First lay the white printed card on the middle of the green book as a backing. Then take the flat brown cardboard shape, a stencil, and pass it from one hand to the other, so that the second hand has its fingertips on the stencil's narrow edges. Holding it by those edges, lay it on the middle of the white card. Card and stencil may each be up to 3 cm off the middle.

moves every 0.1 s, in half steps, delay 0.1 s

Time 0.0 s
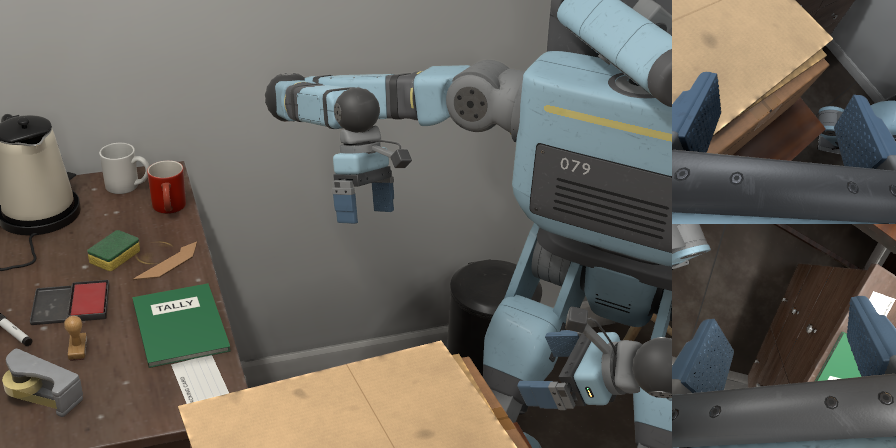C533 R512739620509592462438475426094e475733725 L569739522424543549550489586094e693763518

hold
R500498498500494500500
R501498496498486498500
R500496492497474493500
R500494488496460489500
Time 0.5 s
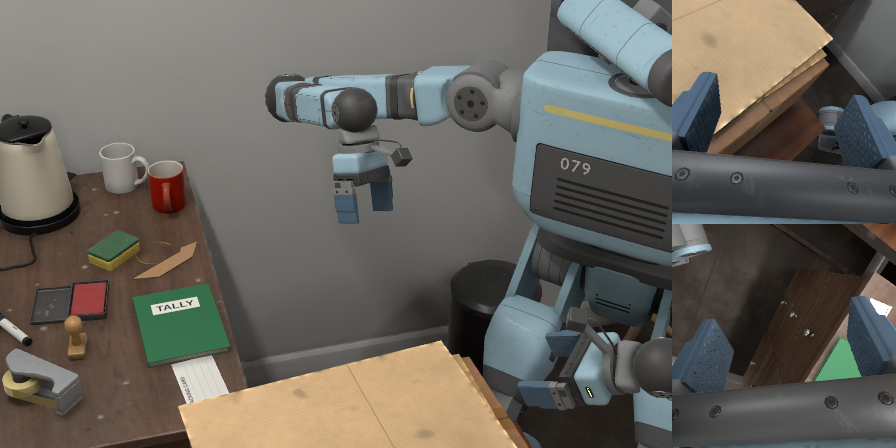C533 R512738619513592462443475421094e474733725 L570739522424543549550489586094e693763518

R505494487494450480500
R509496484490444469500
R513500484485446460500
R515504485484454450500
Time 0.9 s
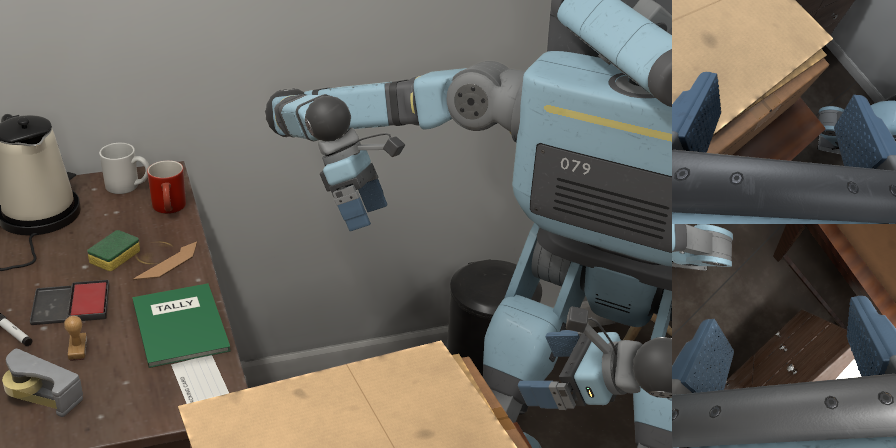C533 R513737616543584467473477406094e475740721 L570739522424543549550489586094e693763518

R517504485483464442500
R515504487486476438500
R511502488491486433500
R507498487494494429500
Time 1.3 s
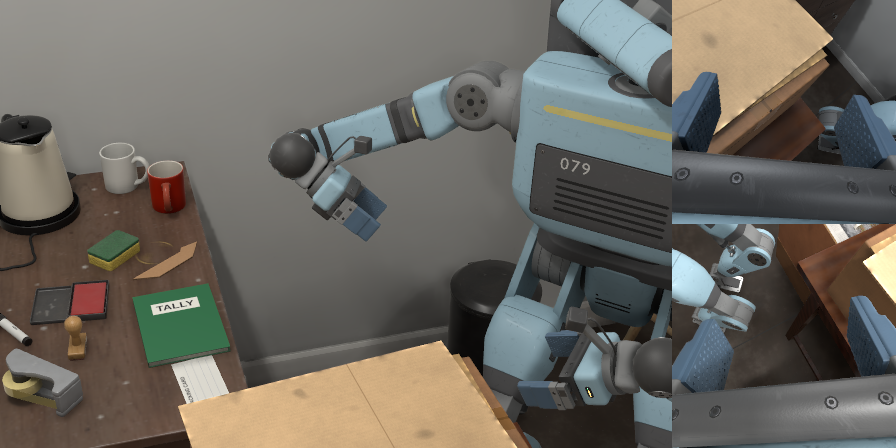C533 R517738613582552474485475404094e480759714 L569739522424543549550489586094e693763518

R501494486498502430500
R495490485503506431500
R487488481510510431500
R482490478516512432500
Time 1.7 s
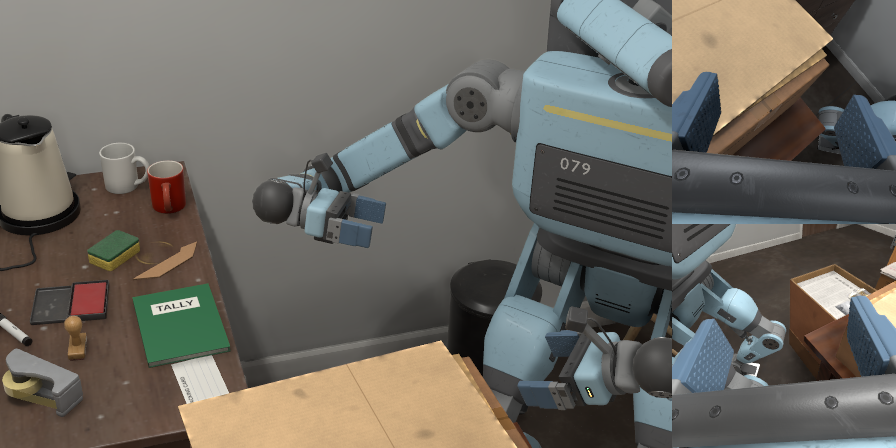C533 R516737610596508473474484405094e492777711 L569739522424543549550489586094e693763518

R476492477519514434500
R472492476523514435500
R467494473527514436500
R461496470527516436500
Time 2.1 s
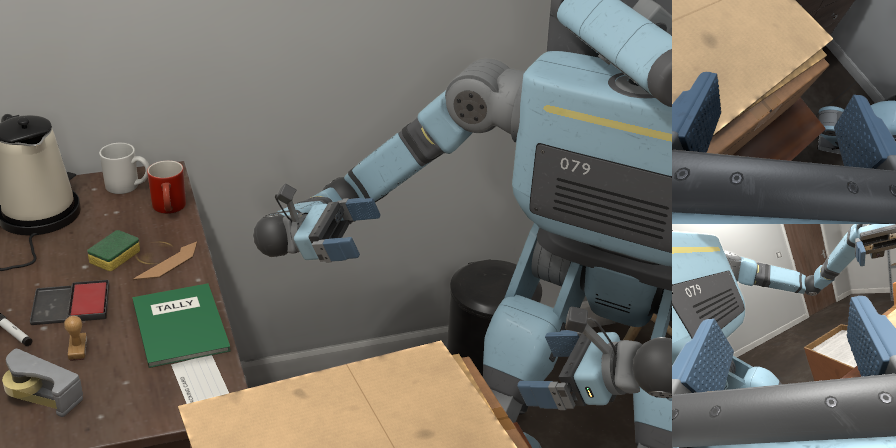C533 R510734605583462459464519409094e502787711 L569739522424543549550489586094e693763518

R451498462527520438500
R440498455524526440500
R427504449525534444500
R420514443526542450500
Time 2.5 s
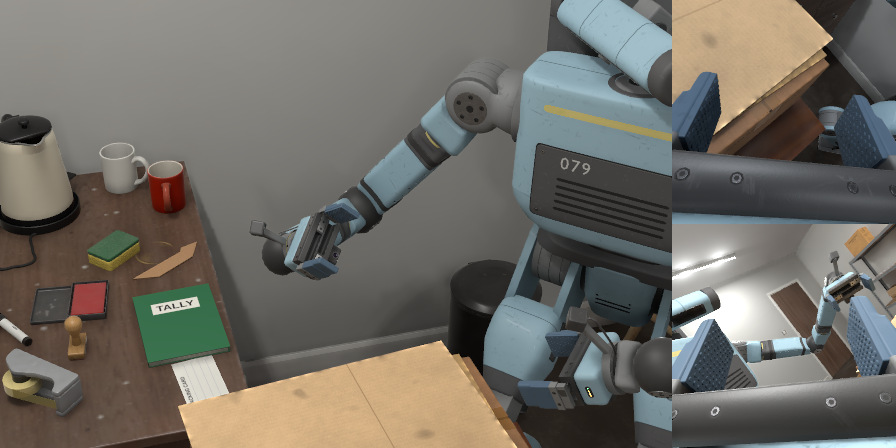C533 R498734596550440438467553422094e511793712 L569739522424543549550489586094e693763518

R415528446529548457500
R414542452534552464500
R416554463538554471500
R415558475540554475500
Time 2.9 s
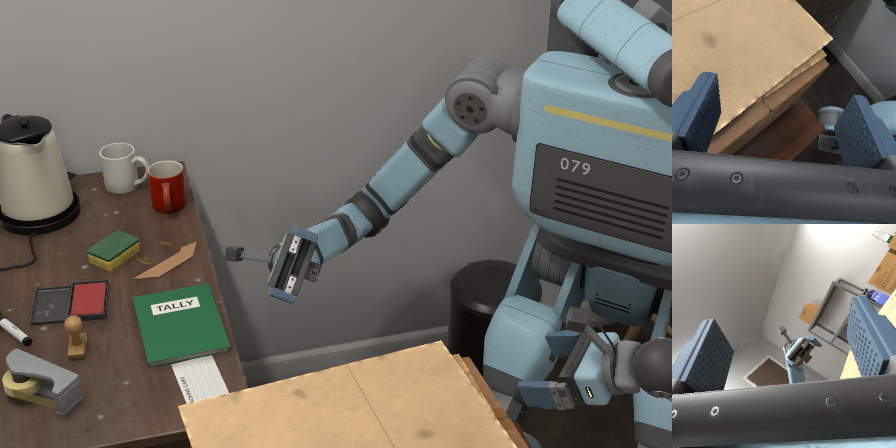C533 R480742584505449414464579451094e515796712 L569739522424543549550489586094e693763518

R416560491541556480500
R415560506544556484500
R415554518546554485500e435432538
R414550532548552485500e426418534
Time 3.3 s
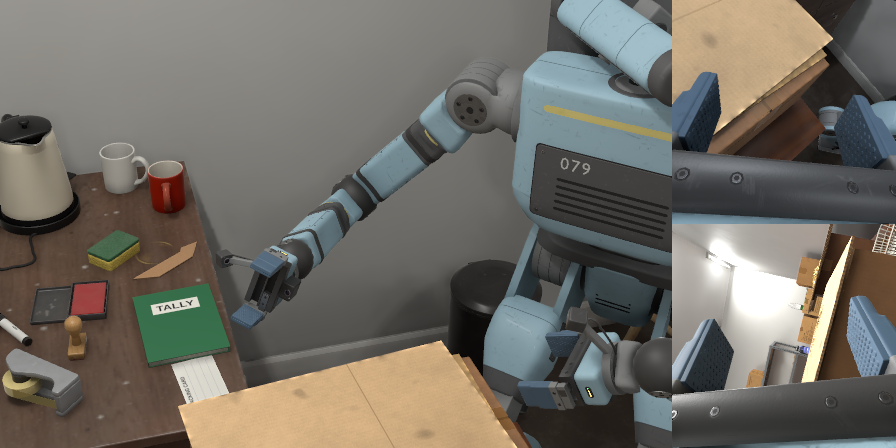C533 R461755583462480410466594493094e508789717 L569739522424543549550489586094e693763518

R418548545549550481500e427410530
R422546556547548477500
R433550562547546471500
R447556569546544464500
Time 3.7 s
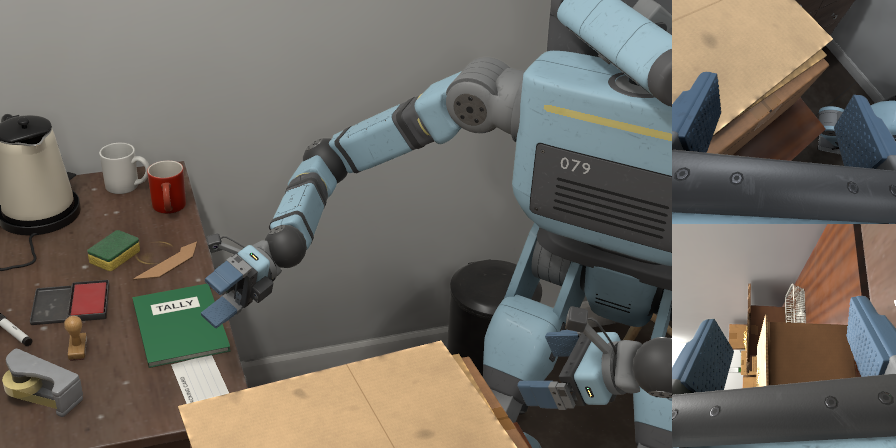C533 R443766594431518430487592536094e493771724 L569739522424543549550489586094e693763518

R468562569540538461500
R486566562533530458500
R501560545522522464500
R509544526513514474500
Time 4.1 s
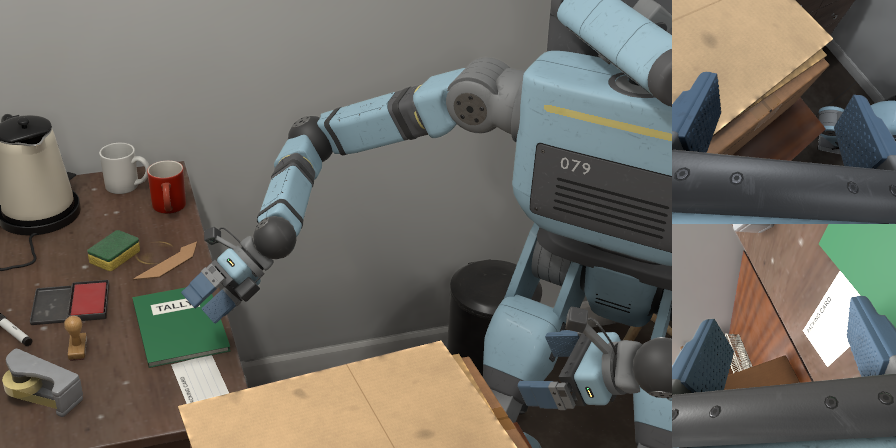C533 R437780608428556459525577559094e485758726 L569739522424543549550489586094e693763518

R508526512507508485500e503510496
R503508505502502492500
hold
R500500500500500500500
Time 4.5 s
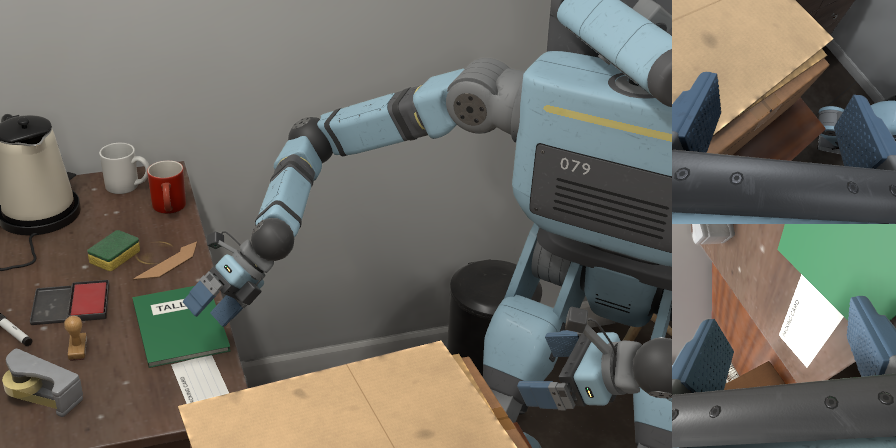C533 R439784610432564464536571561094e486759726 L569739522424543549550489586094e693763518

hold
hold
R497500495498502502500
R494502489494502501500
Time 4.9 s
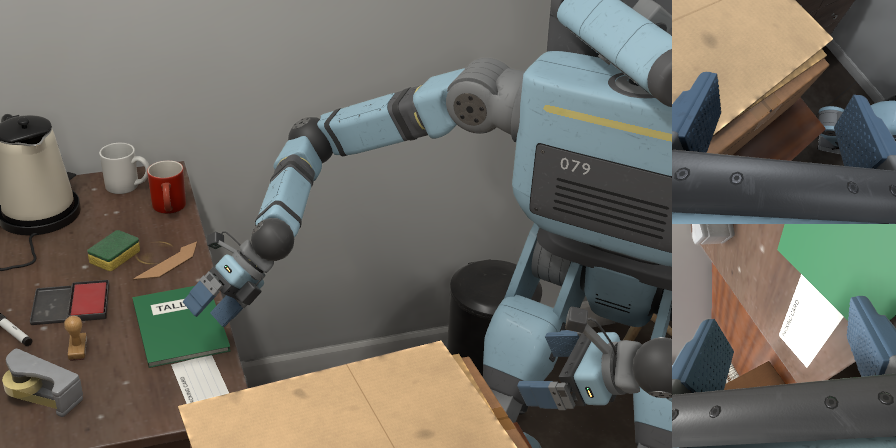C533 R439784610432564465536571560094e486759725 L569739522424543549550489586094e693763518

R491508476490506500500
R483512462481510502500
R479516451475514503500
R478518445473516503500
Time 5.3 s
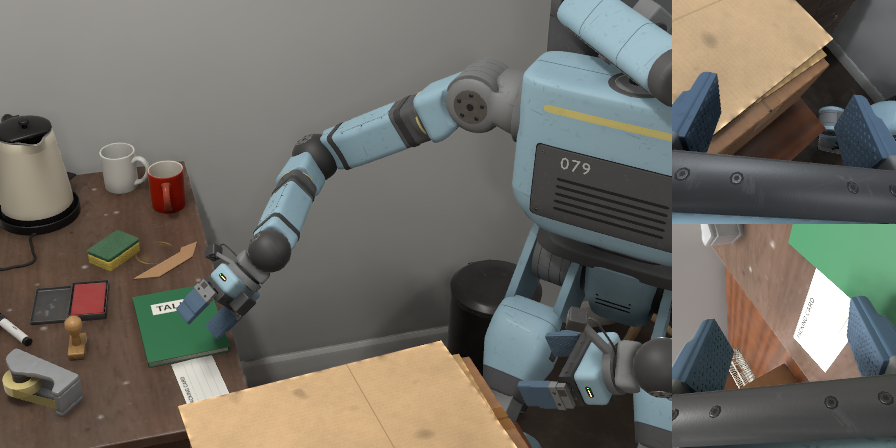C533 R436787604429559462538578550094e488766720 L569739522424543549550489586094e693763518

R477516442473516503500
R476516444473514503500
R480514455477512504500
R486514469483510503500
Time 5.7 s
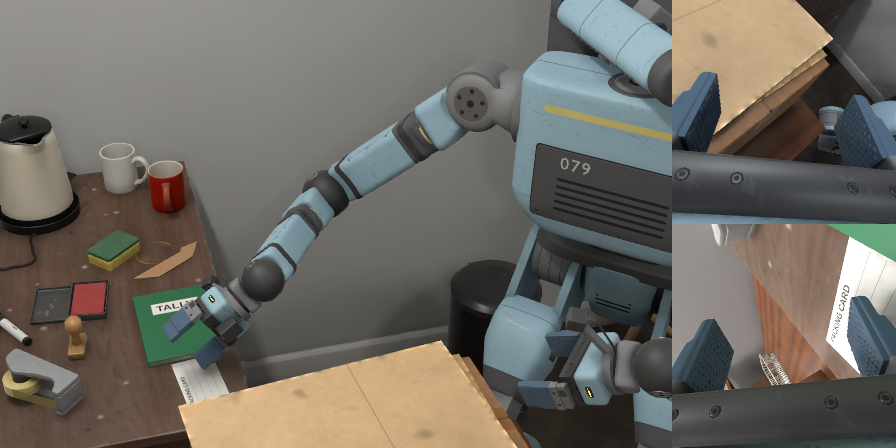C533 R431790591424550459542586529094e493780707 L569739522424543549550489586094e693763518

R493514482489506502500
R498514491
R500510498
R500506500
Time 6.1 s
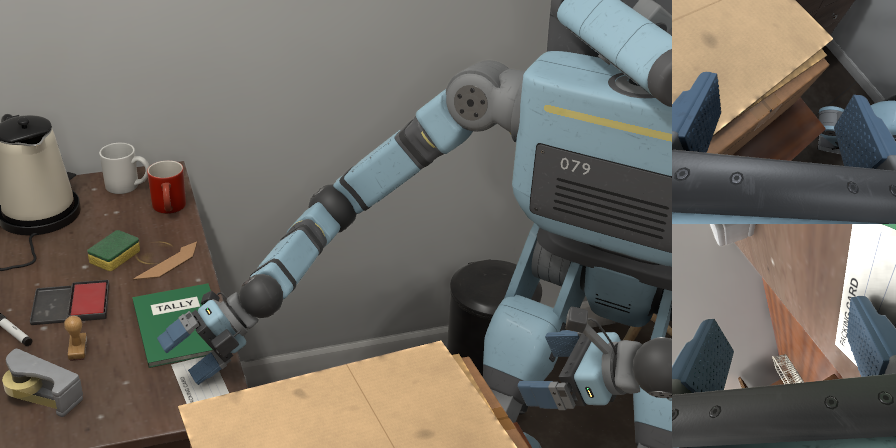C533 R429793588422547459541588522094e497786701 L569739522424543549550489586094e693763518

hold
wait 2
R500502500
R500506500
hold
